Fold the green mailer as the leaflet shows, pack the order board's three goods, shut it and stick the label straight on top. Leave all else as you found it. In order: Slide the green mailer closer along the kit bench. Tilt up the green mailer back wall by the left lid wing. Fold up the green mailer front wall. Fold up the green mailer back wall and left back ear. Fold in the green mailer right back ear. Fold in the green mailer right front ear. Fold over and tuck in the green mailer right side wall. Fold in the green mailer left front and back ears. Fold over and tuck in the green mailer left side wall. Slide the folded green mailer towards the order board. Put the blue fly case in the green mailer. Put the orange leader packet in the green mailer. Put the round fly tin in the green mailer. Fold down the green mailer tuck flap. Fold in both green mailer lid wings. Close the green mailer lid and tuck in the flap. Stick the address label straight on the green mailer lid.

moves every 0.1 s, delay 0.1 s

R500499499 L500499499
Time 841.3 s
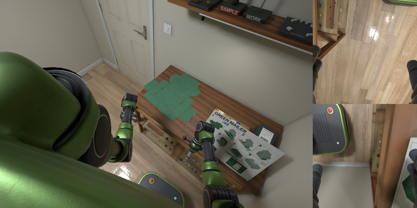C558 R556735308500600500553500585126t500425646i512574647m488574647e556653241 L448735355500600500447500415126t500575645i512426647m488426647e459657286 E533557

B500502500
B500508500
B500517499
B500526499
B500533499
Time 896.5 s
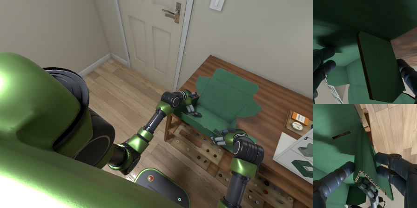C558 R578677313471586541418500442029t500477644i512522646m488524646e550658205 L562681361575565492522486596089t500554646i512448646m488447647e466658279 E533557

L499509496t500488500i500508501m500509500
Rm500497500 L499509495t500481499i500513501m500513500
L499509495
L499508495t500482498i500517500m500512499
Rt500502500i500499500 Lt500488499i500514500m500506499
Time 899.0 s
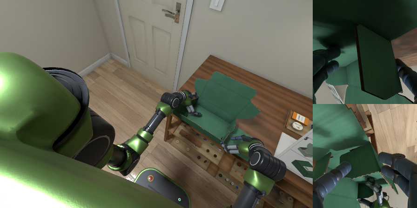C558 R590672301473585546414500449045t500469645i512529646m488533647e546657200 L562681360575565493522485596078t500549645i512456646m488452647e465658278 E533557

R514503472516539505500t500499500m500498500 Li500478499
R510506475515537503500t500499500m500497500 Li500477499
R507508478514534502500
R506513481512530500500 Lt500499500i500478498
R505519483510528499500
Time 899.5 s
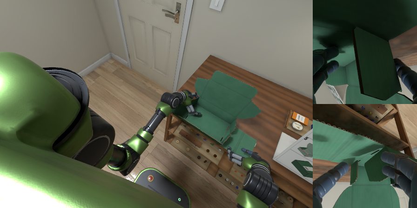C558 R597673291497572569400500496049t500466646i512532646m488534646e533652183 L562681360575565493522485596078t500548646i512453647m488452647e465658278 E533557

R503524485508526498500 Li500478498
R502528486508525498500 Lt500499499
R500532488507525497500 Lt500500499
R498536490507525497500 Li500478497
R497543492506525496500
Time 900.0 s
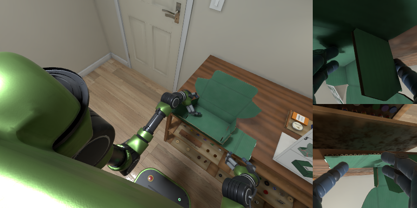C558 R599683285524564573405499532049t500466646i512532646m488533646e537647170 L562681360575565493522485596079t500549645i512453647m488452647e465658278 E533557

R498546497505522496500 Li500477497
R506541507504516497500
R514531519
R520517527 L499509496i500480497
R522504528
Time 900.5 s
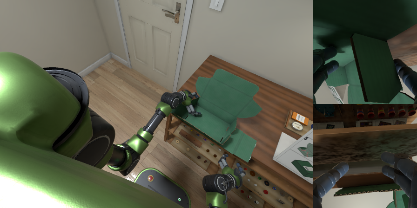C558 R600699286546557568417500556049t500466646i512532646m488533646e548650174 L562681360575565493522485596081t500550645i512451647m488452647e465658278 E533557

R519492519
R516483508 Li500482498
R515473498499499501500 Lt500499501i500484499
R516464493498496502500
R516459493498490503500 Li500487499
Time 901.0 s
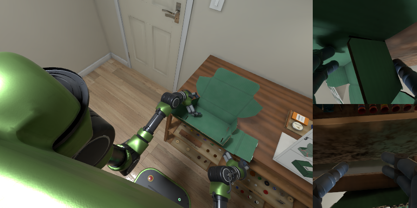C558 R607697292546558567418500557049t500466646i512532646m488533646e545653182 L562681360575565493522485596083t500550645i512446646m488452647e465658278 E533557

R514457497498483504500 Lt500498500i500493500m500501500
R512460501498479505500 Lt500493500i500503501m500505500
R511463505498477505500 Lt500488499i500509501m500509500
R509465509498476505500 Lt500485499i500512501m500510500
R507464515498476504500 Lt500491500i500508501m500505500
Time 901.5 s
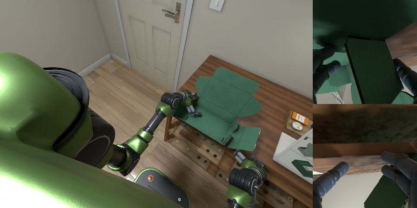C558 R613682292527562573407496538049t500466646i512532646m488533646e536653184 L562681360576565493522486597077t500547645i512447646m488457647e465658278 E533557

R503462525498477504500 Lt500492500i500511500m500505500
R498461535497480504500 Lt500496500
R492461543495489503500 L499509500t500498500i500509500m500501500
R487465545495499501500t500498500i500502500m500502500 Li500508501m500499500
R486474535496508501500m500503501 Lt500501500i500507501m500498500
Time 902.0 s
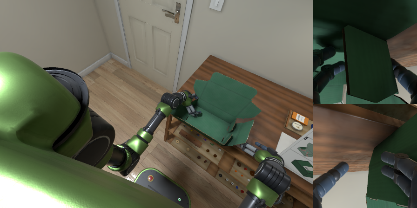C558 R613667302502566575401492510049t500466646i512532646m488532646e543657199 L562681360575565492522486597066t500539645i512449646m488464647e465658278 E533557

R487484519499514504500t500497500i500504500m500505501 Lm500498500
R487495498503521509500m500505500 Li500506501m500498500
R485503481508528515500t500496500i500504500m500506500
R483508470512533521500t500497500m500506500 Lt500500501
R483509468513534523500m500505500 Lm500499500
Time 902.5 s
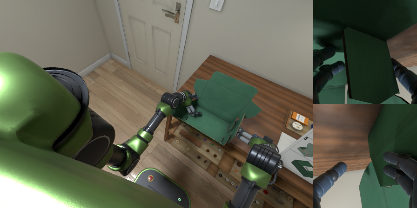C558 R607661308512567574406483530057t500463646i512536646m488537647e549658203 L562681359575565492522486597069t500541645i512448646m488462647e465658278 E533557

R488507476510525517500m500501499
R494504487505514510500m500498499 Lt500499500
Ri500502500 Lm500499500
hold
hold
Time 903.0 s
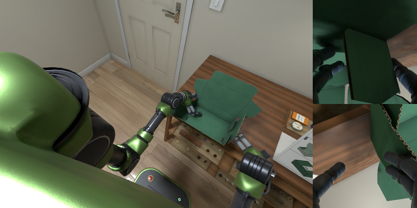C558 R604663299522561576426460553060t500461646i512537646m488539646e545656195 L562681360575565492522486597071t500543646i512448646m488461646e465658278 E533557

Ri500502500
hold
Ri500503501
R499500502
hold
Ri500501500
hold
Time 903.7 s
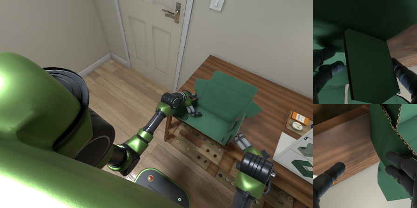C558 R604663300522561576426460553061t500461646i512539647m488539646e545657195 L562681360575565492522486597071t500543646i512448646m488461646e465658278 E533557

hold
R495503496504510507500t500496500i500504499m500503500
R491506491509520515500t500495500i500506499m500504500
R485508488512527521500t500493500i500510499m500506500
R482509489513529524500t500497500i500508500m500504501
R479509493513530525500t500494500i500511500m500507501
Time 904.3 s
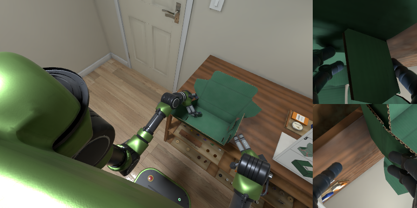C558 R601665297528558577445444562072t500455646i512545646m488543646e545656193 L562681360575565492522486597071t500543646i512448646m488461646e465658278 E533557

R478508497513530525500t500496500m500504500
R477507501513530525500t500494500i500509499m500506500
R478506504514529526500i500507499
R478503508515529528500i500505499m500503500
R478501512517530530500i500502500
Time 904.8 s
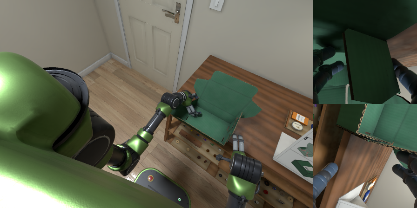C558 R592668296539555573496421561087t500449646i512555646m488551647e546656190 L562681360575565492522486597071t500543646i512448646m488461646e465658278 E533557

R478500516519529531500
R479499520519526530500t500502500i500496501m500497500
R482500520515519523500i500494501
R486500520510511515500t500505500i500494500m500496500
R491501519505504506500i500495500m500496500
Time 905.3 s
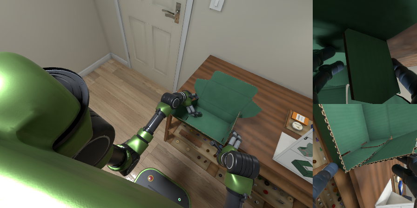C558 R584667303544555571546418534084t500450646i512553647m488549647e548656192 L562681360575565492522486597071t500543646i512449646m488461646e465658278 E533557

R494501519502499500500t500499500i500495500m500496500
R495501517500496496500t500501500i500499500m500500499
R495503515498494494500t500510500i500493501m500494500
R495505512496491491500t500508500i500497501m500497500
R495508510494489489500t500508500i500495500m500496500
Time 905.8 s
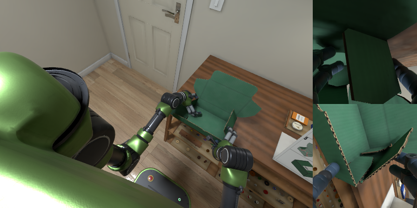C558 R581668309543553573545417534075t500454646i512548647m488544647e550657196 L562681360575565492522486597071t500543646i512449646m488461646e465658278 E533557

R496510507492489488500i500495500
R497512505492489488500t500503500i500494500
R499513503491490489500
R500512501489490488500
R502508496486489483500t500505500i500493500m500496500
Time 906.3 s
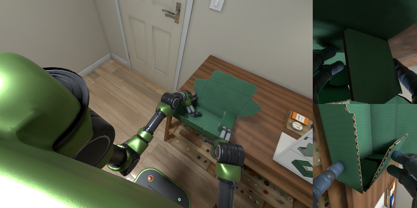C558 R580672311541555573527416547069t500458645i512547647m488541646e551657198 L562681360575565492522486597072t500544646i512450646m488461646e465658278 E533557

R503504491483488477500
R504500488481485471500i500492500m500496500
R507497488479483468500t500503500i500492500m500496500
R510493492477480469500t500504500i500491500m500496500
R514490498475478471500t500504500i500500499m500496500
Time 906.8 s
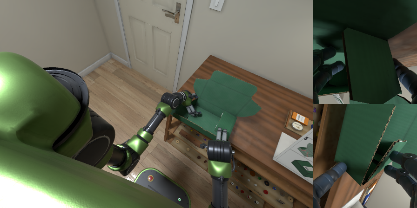C558 R582673307546556569488427567060t500463645i512544647m488536646e553658200 L562681360575565492522486597071t500544646i512450646m488461646e465658278 E533557

R516489505475477475500t500505500i500497500m500496500
R517491511479476480500t500505499i500497499
R519495519489471489500t500505499i500493500m500496499
R522500525499465499500t500506499i500492500m500495499
R524503528506461506500t500506499i500492500m500494499
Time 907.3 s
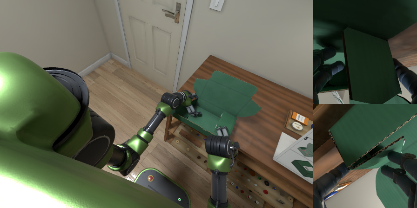C558 R588669311538561569445454570049t500470644i512541646m488531646e553658204 L562681360575565492522486597071t500544646i512450646m488461646e465658278 E533557

R521503525509465509500t500505499i500492499m500494499
R514501516t500494501i500492500m500503501
R507500509505489503500t500492502i500491500
R502500504t500492502i500492501
Rt500498500i500493500
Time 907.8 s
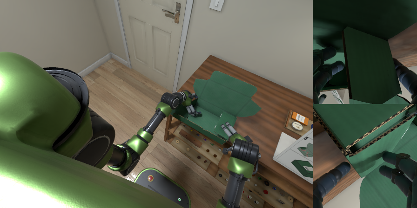C558 R593670319505557582429444543047t500468645i512534646m488530646e550658205 L562681360575565492522486597071t500543646i512450646m488461646e465658278 E533557

Ri500493500
Rt500501500
R500500500500500500500
Rt500501500m500498500
R504501506497496498500t500503499i500496499
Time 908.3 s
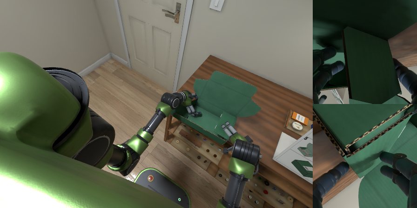C558 R593670319504556583429444542046t500467646i512530647m488531647e550658204 L562681360575565492522486597071t500543646i512450646m488461646e465658278 E533557

R509503514492490496500t500506499i500495499m500496499 L499508500504501501500
R511505518486488493500 L499508501
R509507517480489490500i500496499 L499508501504501501500
R504510513475491488500
R501513509471493486500
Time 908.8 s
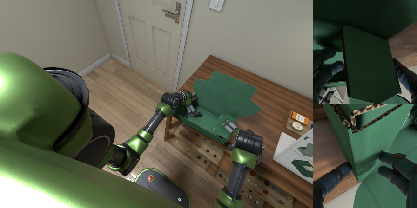C558 R596672323500568573420456540039t500472645i512529646m488527646e554658214 L562681360575565492523485596071t500543646i512450646m488461646e465658278 E533557

R499511506476495489500
hold
R499504501493499496500t500503500i500495500m500497500 Li500505501
R500502500497500498500
Ri500495500m500497500
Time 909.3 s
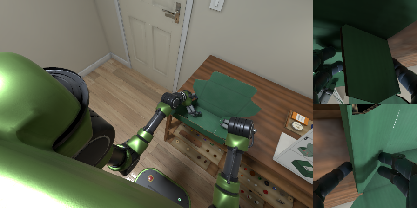C558 R596675325505583555413476544036t500473645i512528646m488526646e557657225 L562681360575565492523485596070t500542646i512449646m488461646e465658278 E533557

Rt500503499i500494499m500497500
R500504501496499500500t500504499
R500513502486495500500t500502500i500495500m500499501
R501520503476491500500t500504499i500494499m500499500
R502522503474490499500t500504499
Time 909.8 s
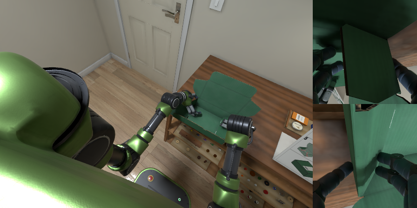C558 R596677325504588548412480543033t500474645i512526646m488523646e557657228 L562681360575566493523485596070t500542646i512449646m488461646e465658278 E533557

R502518502479492499500t500506499i500493499m500496499
R503513500486495498500t500507499
R504508498491497498500t500507499i500493499m500496499 Lt500506499i500503501m500492500
R504505496495498498500t500508498i500493499m500496499
R504503496497498498500t500507498i500492499m500495499 Lt500502500i500507501m500497500
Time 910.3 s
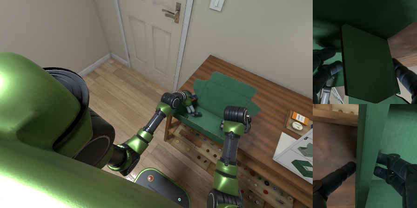C558 R598683324502597526408492538023t500480644i512521646m488519645e560654238 L562681360575566493523485596075t500545645i512449645m488457647e465658278 E533557

R503503496t500507498i500490498m500495499 Lt500503500i500504501m500497500
R503503496500499500500t500507498i500487497m500494499
R503503496503500503500i500486496 Li500505502
R504502495505500507500t500507498i500485496m500493498 Li500506502
R505502495508500512500t500508497i500484495m500492497 Lm500499500
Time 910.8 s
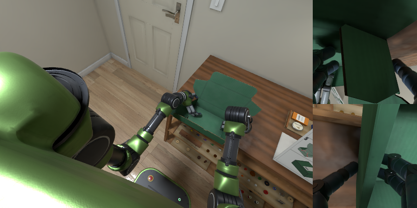C558 R599683324501597526407491537020t500483643i512523646m488517645e560654237 L562681360575565493522485596081t500549645i512449646m488453647e465658278 E533557

R505501495509500514500m500491497 Li500507502
R505501495508500511500i500483495m500490497 Li500508502
R503500496506501507500t500507498i500483494m500489496
Rt500508498i500481494m500487496 Li500509501
Rt500509497m500487495 Li500509501
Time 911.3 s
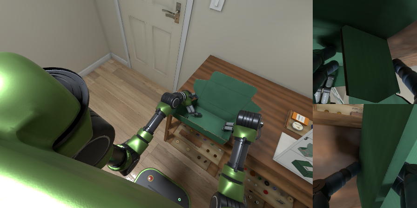C558 R599683323487593535410474535013t500487642i512519646m488515645e562655234 L562681360575565492523485596081t500549645i512449647m488452647e465658278 E533557

R502499498501500501500t500510497i500482494m500487495
Rt500511496i500483494m500488495 Li500510501
Rt500511496m500488496
Rt500512495i500484493m500488495 Li500510501
R500500500498500497500t500513495i500483493m500487495 Li500511501
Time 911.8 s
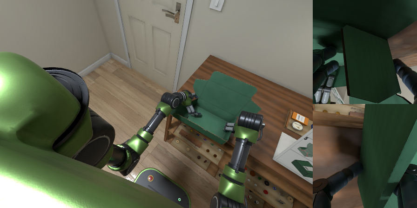C558 R600683323486592535410473535005t500490642i512513645m488510644e562655234 L562681359575566492523486596081t500549645i512450646m488452647e465658278 E533557

R498501501495500492500t500514494i500482492m500486494
R497502501492500488500t500515494i500481492m500485494
R497504502490500485500t500516493i500480491m500485493 Li500512501
R497505502488500484500t500517492m500485493
R497507502487500484500
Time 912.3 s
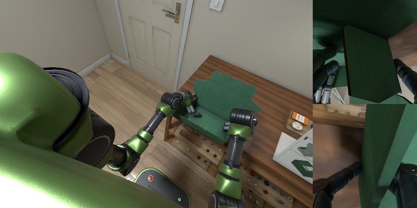C558 R599683323498596528408488537004t500489643i512512645m488508644e561655236 L562681360575566492523485596080t500549645i512450646m488452647e465658278 E533557

R497507502489500486500t500519490i500479490m500485493 Li500512501
R498508501492500491500
R499507501495500495500t500521489i500479490 Li500512501
R500507500
R500507500t500523488m500486494
